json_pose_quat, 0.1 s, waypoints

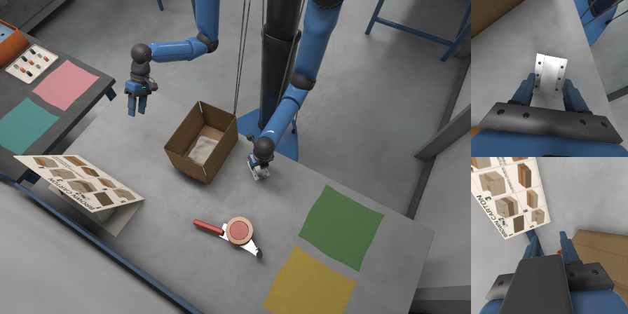R 553 -293 276, 64 7 -76, -77 5 -64, 41. L 419 192 56, -11 -14 -98, -78 62 0, 56. Base. Camera 894 430 1239, -34 -26 -90, -52 85 -5
{"right": {"position": [0.553, -0.293, 0.276], "rotation": [0.273, -0.656, 0.672, -0.211], "gripper": 0.041}, "left": {"position": [0.419, 0.192, 0.056], "rotation": [0.078, 0.433, -0.897, 0.038], "gripper": 0.056}, "base": [0.000, 0.000, 0.000]}

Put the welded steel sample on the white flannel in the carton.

{"right": {"position": [0.553, -0.292, 0.276]}, "left": {"position": [0.418, 0.192, 0.035], "rotation": [0.077, 0.433, -0.897, 0.039]}, "base": [0.000, 0.000, -0.001]}
